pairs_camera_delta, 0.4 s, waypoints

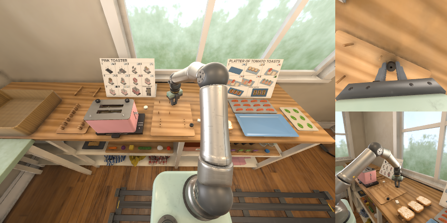R 51 -67 884, 0 64 76, 87 -38 32, 25. Base. Camera 1481, 0 -64 -77

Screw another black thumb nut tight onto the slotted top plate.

position x=-5 y=-13 z=-22 rotation rx=+0.0 ry=-2.2 rz=-2.7 grip=-10 | base forward=+0 left=+0 turn_left=+0.0
